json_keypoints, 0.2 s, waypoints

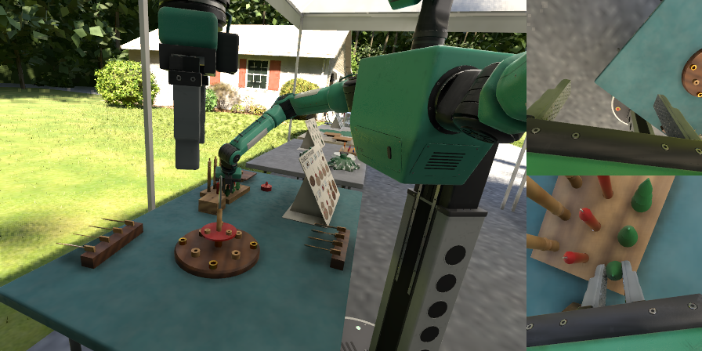R 503 -525 57, -1 -42 -91, -100 4 0, 20. L 588 369 450, 0 0 -100, 0 -100 0, 110. Base. Camera 564 685 515, -17 -94 -30, -98 15 8
{"right": {"points": [504.7, -474.1, 165.6, 523.3, -525.5, 56.9, 483.1, -523.9, 56.7]}, "left": {"points": [588.8, 368.7, 570.1, 588.5, 303.7, 450.1, 588.4, 433.7, 450.1]}, "base": [0.0, 0.0, 0.000]}

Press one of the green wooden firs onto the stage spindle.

{"right": {"points": [505.4, -474.0, 178.0, 514.0, -525.0, 69.3, 493.7, -524.2, 69.2]}, "left": {"points": [588.6, 368.6, 570.1, 588.5, 303.6, 450.1, 588.4, 433.6, 450.1]}}
